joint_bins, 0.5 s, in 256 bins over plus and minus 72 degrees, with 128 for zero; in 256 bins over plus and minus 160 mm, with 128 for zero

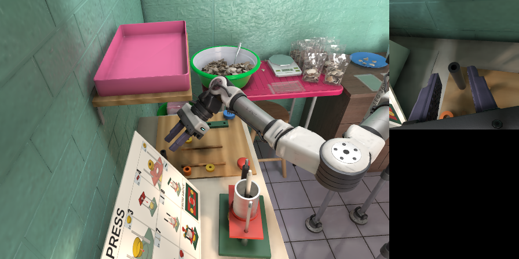R joints -32 81 89 104 148 85 -81, 880 -140 128, 76 13 -63, 17 -99 -1, 34. Torso joints 607. Base. Camera 919 444 678, -15 -74 -65, -97 23 -5

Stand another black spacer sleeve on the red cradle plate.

129 125 131 121 131 122 129 80 128 128 128 128
